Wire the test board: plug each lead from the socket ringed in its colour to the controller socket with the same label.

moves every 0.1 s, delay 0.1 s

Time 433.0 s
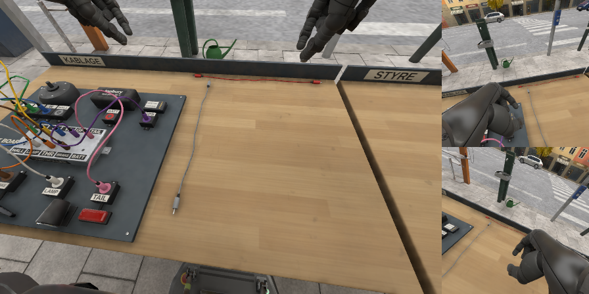C555 R533535323470595503511500599010t514530624i515565626m506544574r490540566l478539559e612504258 L455535340548588503506500400010t515471624i515436625m506456574r490460566l479461559e377535277

hold
hold
hold
hold
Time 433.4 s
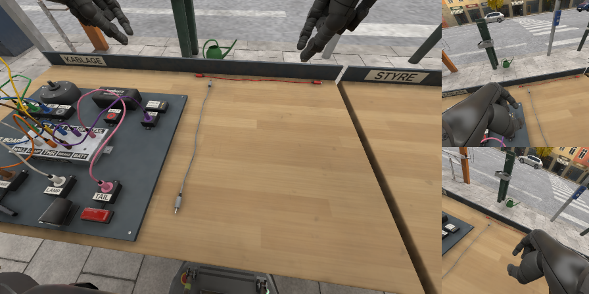C555 R534535323471596503512500599010t514530624i515565626m506544574r490540566l478539559e613504259 L456535340548588502506500400010t515471624i515436625m506456574r490460566l479461559e378535278

hold
R502504509500495496500 L496504490500495505500
R503510521500489492500 L491509482499490510500
R504515532500483488500 L487514474498485514500
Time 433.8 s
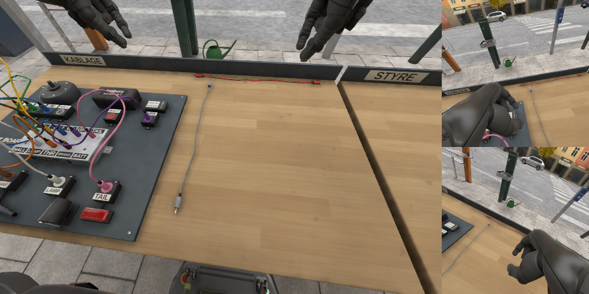C555 R534536326474597502507500600010t514530624i515565626m506544574r490540566l478539559e613505260 L454536338544590504510500401010t515471624i515436625m506456574r490460566l479461559e378535278

R505518538502480486500 L485517470498482517500
R505520541503479484500e486509525 L484519467496481518500
R503520542505478484500e484509525 L485519466494480519500
R498520542506477484500e482511527 L489519465493480519500e512477507
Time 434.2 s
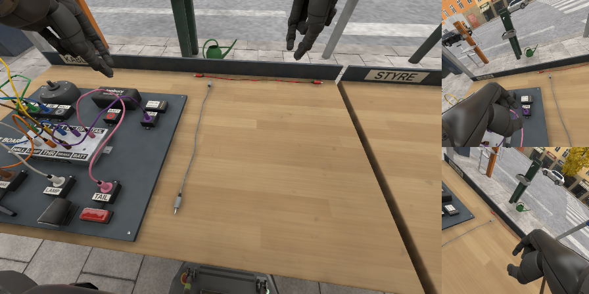C555 R536544342494600499479499598010t514530624i515565626m506544574r490540566l478539559e608509270 L447544326521598508535500406010t515471624i515436625m506456574r490460566l479461559e378532276

R494521542507477485500e480512527 L495520466492481518500e516463502
R487522543509477486500 L502521465490481518500e524447498
R481522544510477486500 L507521464488480518500e535439499
R476522544511476487500 L511521464487479517500e544442504
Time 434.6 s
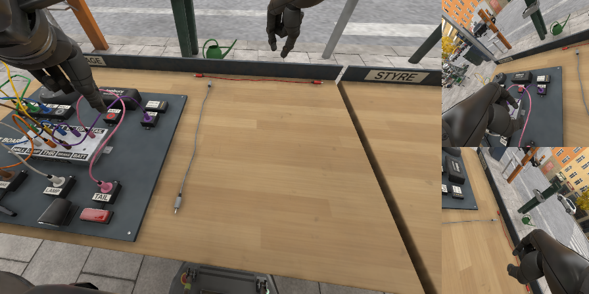C555 R533553360514598511448498585010t514530624i515565626m506544574r490540566l478539559e600513281 L445553312494600498559502419010t515471624i515436625m506456574r490460566l479461559e384519277

R473522543512476488500 L514521465487479515500e550454511
R468522541514476489500 L518522468486479514500e557460514
R465522538515476489500 L522523472484480513500e561470519
R461522532516476491500 L527523477483480512500
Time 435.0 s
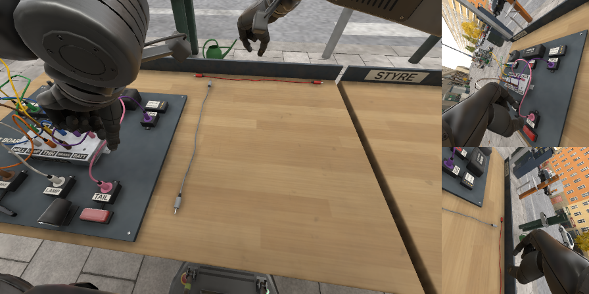C555 R521563379523592533422497562010t514530624i515565626m506544574r490540566l478539559e586521292 L450562298477594475580504440010t515471624i515436625m506456574r490460566l479461559e404498280

R456522527516476492500 L531523481483480510500e556505536
R452522524516476494500 L534523486482480508500e550519538
R450523522517476495500 L535524488482481507500
R455526518516478496500 L532527489483483505500
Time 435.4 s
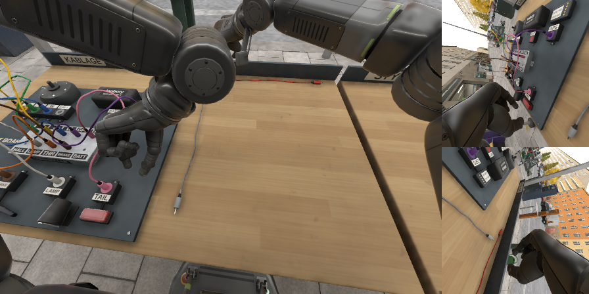C555 R503572391516579559405496532010t514530624i515565626m506544574r490540566l478539559e573532300 L462572289475581446593504464010t515471624i515436625m506456574r490460566l479461559e427497293

R463526515513482497500 L527528490486485504500
R474528510510487499500 L519530492490489502500
R483531506507491500500 L512532495493493501500
R493529503e492521501 L506530497
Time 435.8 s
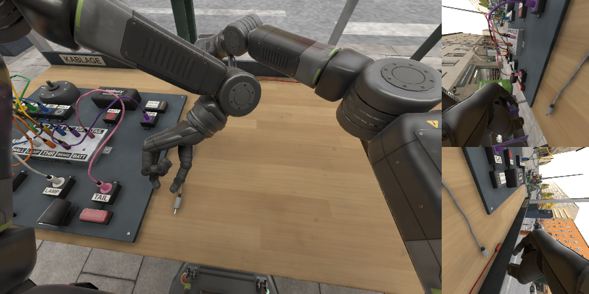C555 R488584398504568573400496509010t514530624i515565626m506544574r490540566l478539559e562546303 L472583285483568429598505481010t515471624i515436625m506456574r490460566l479461559e441507304

R497525500 L503526499
R500513498 L500515499
hold
R501499498
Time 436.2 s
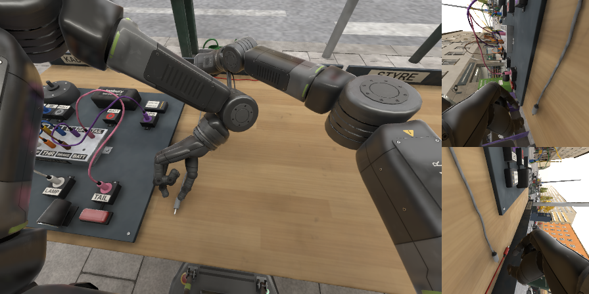C555 R487592398502567574400496506010t514530624i515565626m506544574r490540566l478539559e560553304 L473593285484567427598504483010t515471624i515436625m506456574r490460566l479461559e445515308

hold
R501499499
hold
hold
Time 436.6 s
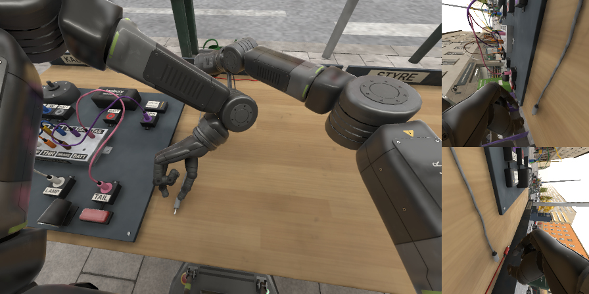C555 R487593399502567574400496506010t514530624i515565626m506544574r490540566l478539559e560553304 L473593285484567427598504482010t515471624i515436625m506456574r490460566l479461559e444515308

hold
R500498498
hold
R500497498
L501499499
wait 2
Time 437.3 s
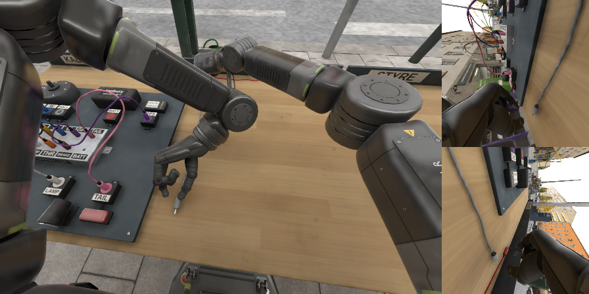C555 R487592398502567574400496506010t514530624i515565626m506544574r490540566l478539559e560553304 L474592285484567427598504482010t515471624i515436625m506456574r490460566l479461559e444515308

R500499499
R500502499 L500502499
R501507498500499500500 L500507499500499500500
R502512498 L500511499
R502515499500499500500 L501514500
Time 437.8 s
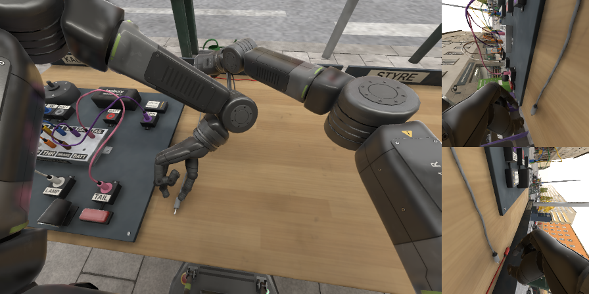C555 R487594398502567574400496506010t514530624i515565626m506544574r490540566l478539559e560554304 L474594285485567427598504483010t515471624i515436625m506456574r490460566l479461559e445516309

R502516499500499500500 L501515499
R501515498 L500515499
R501513498 L500513499
R501509498501499500500 L500511499
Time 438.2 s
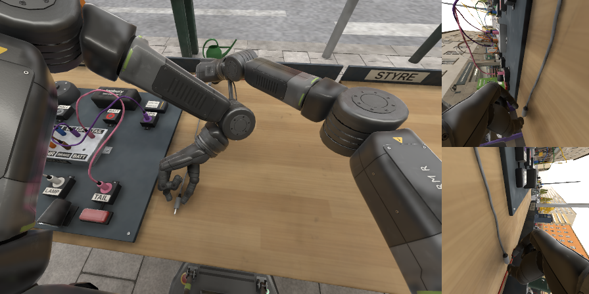C555 R487600398501567574400496505010t514530624i515565626m506544574r490540566l478539559e560558303 L474600285485567427599504483010t515471624i515436625m506456574r490460566l479461559e446520310

R500508498 L500508499
R500506499500500500500 L500506499
R500503499 L500504499
Rt502499501
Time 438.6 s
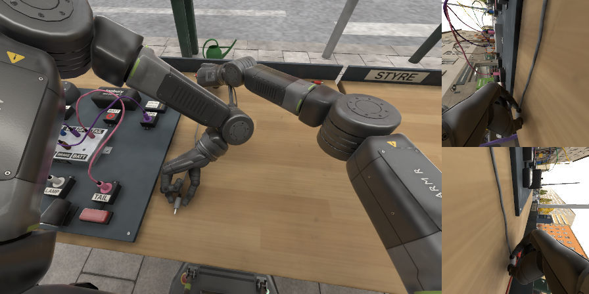C555 R487604399500566575400496504010t513530624i515565626m506544574r490540566l478539559e559561303 L474604285485567427599504483010t513471624i515436625m506456574r490460566l479461559e447522312

Rt503499501 Lt503501501
Lt504501501i500499501
Rt503504501i501494500 Lt503496501i500504501
Rt502505500 Lt503495500
Rt502506500i501493500 Lt503494500i501506500
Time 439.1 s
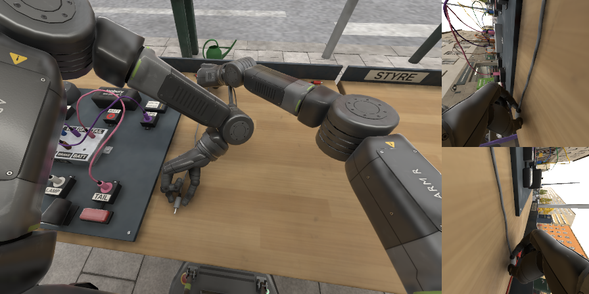C555 R487604399500566575400496504009t513530624i515564626m506544574r490540566l478539559e559561304 L473604286485566427598504483009t512471624i515436626m506457574r490460566l479461559e447523312

Rt502507499i501492499 Lt502493499i501509499
R501503499t502506500i501491499 L500504498t502494500i501509499
Rt501503500i501491499 Lt502495500i501508499
Rt502504499i501492498 Lt502496499i501507498
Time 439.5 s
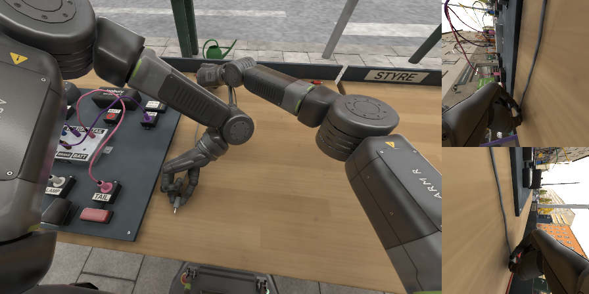C555 R487604399500566575400495504002t514535625i515560627m506544574r490540566l478539559e559561304 L473604286484566427598505483002t513465625i515440627m506457574r490460566l479461559e447523312

Rt502508497i502488496m500500498r500500498l501501498 Lt503492497i502511496m500500498r500500498l500500498
Rt503512496i503485494m500500497r500500497 Lt503489495i503515494m500500497r500500497
Rm500500497l501501497 Lt503489496m500500497l501500497
R502502498t502512496i503484494m500500497r500500497 L501502499t503489497i503516495m500500497r500500497
